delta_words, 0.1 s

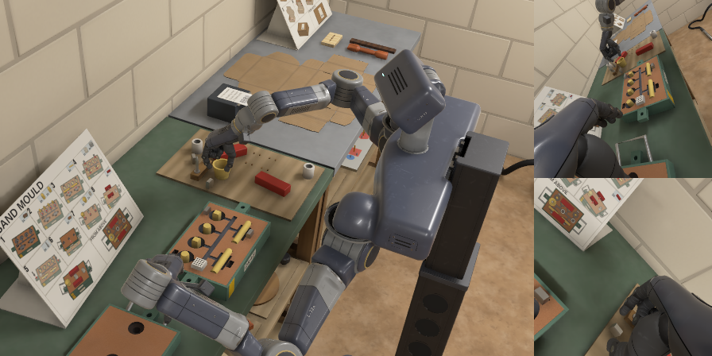R -62 1123 1484, 1 100 0, -98 0 18, 20, tips 15 22 124, 15 72 125, 6 43 74, -10 40 66, -21 39 59. L -127 1047 934, 2 98 17, -7 17 -98, 96, tips 15 12 123, 21 -106 124, 4 -106 125, -13 -107 122, -28 -104 102. Base. Camera 2109, 4 61 79, 100 -7 0

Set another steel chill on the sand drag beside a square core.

R left 13 up 1 away 24 cw 9 open 1t500500500i500499500m500500500r500500500l500500500 L up 1 B500500500
